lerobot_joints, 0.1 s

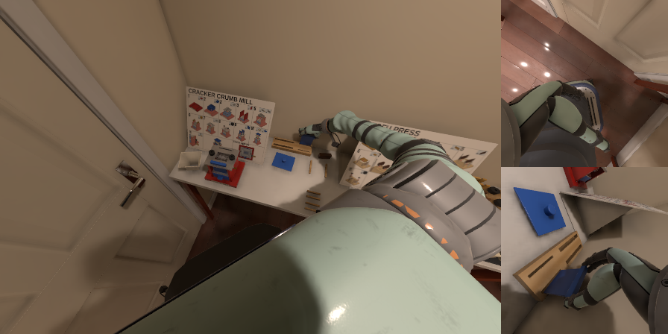R joints 7 65 -23 65 119 -38 -82, 424 -568 943, 29 -30 -91, 71 71 -1, 61, tips 13 2 105, 18 77 106, 3 75 105. L joints -7 9 -23 32 92 -17 68, 160 204 618, 53 -68 -51, 27 -43 86, 81, tips 13 10 103, 18 -89 104, 3 -90 105. Torso joints 443. Base. Head -29 57. Camera 53 -36 1562, 47 -26 -84, -48 -88 0
{"right_j1.pos": 7.2, "right_j2.pos": 64.9, "right_j3.pos": -22.8, "right_j4.pos": 65.0, "right_j5.pos": 119.3, "right_j6.pos": -38.3, "right_j7.pos": -81.7, "right_grip.pos": 76, "right_thumb_x.pos": 12.7, "right_thumb_y.pos": 2.0, "right_thumb_z.pos": 105.0, "right_index_x.pos": 18.4, "right_index_y.pos": 76.9, "right_index_z.pos": 105.7, "right_middle_x.pos": 3.2, "right_middle_y.pos": 75.2, "right_middle_z.pos": 105.4, "left_j1.pos": -7.0, "left_j2.pos": 9.3, "left_j3.pos": -23.3, "left_j4.pos": 31.8, "left_j5.pos": 92.4, "left_j6.pos": -17.0, "left_j7.pos": 68.4, "left_grip.pos": 100, "left_thumb_x.pos": 12.7, "left_thumb_y.pos": 10.4, "left_thumb_z.pos": 103.3, "left_index_x.pos": 17.8, "left_index_y.pos": -89.1, "left_index_z.pos": 104.2, "left_middle_x.pos": 3.4, "left_middle_y.pos": -89.6, "left_middle_z.pos": 105.2, "t1.pos": 443.2, "forward.pos": 0.0, "left.pos": 0.0, "turn_left.pos": 0.0, "pan.pos": -28.6, "tilt.pos": 57.2}

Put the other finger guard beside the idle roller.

{"right_j1.pos": 6.2, "right_j2.pos": 68.8, "right_j3.pos": -24.6, "right_j4.pos": 71.6, "right_j5.pos": 116.4, "right_j6.pos": -35.5, "right_j7.pos": -75.2, "right_grip.pos": 57, "right_thumb_x.pos": 13.2, "right_thumb_y.pos": 22.8, "right_thumb_z.pos": 104.5, "right_index_x.pos": 17.6, "right_index_y.pos": 63.5, "right_index_z.pos": 106.0, "right_middle_x.pos": 3.6, "right_middle_y.pos": 69.6, "right_middle_z.pos": 105.0, "left_j1.pos": -7.0, "left_j2.pos": 9.3, "left_j3.pos": -23.2, "left_j4.pos": 31.7, "left_j5.pos": 92.5, "left_j6.pos": -17.1, "left_j7.pos": 68.2, "left_grip.pos": 100, "left_thumb_x.pos": 12.7, "left_thumb_y.pos": 10.3, "left_thumb_z.pos": 103.3, "left_index_x.pos": 17.8, "left_index_y.pos": -89.0, "left_index_z.pos": 104.3, "left_middle_x.pos": 3.4, "left_middle_y.pos": -89.5, "left_middle_z.pos": 105.2, "t1.pos": 443.3, "forward.pos": 0.0, "left.pos": -0.1, "turn_left.pos": 0.0, "pan.pos": -28.6, "tilt.pos": 57.2}
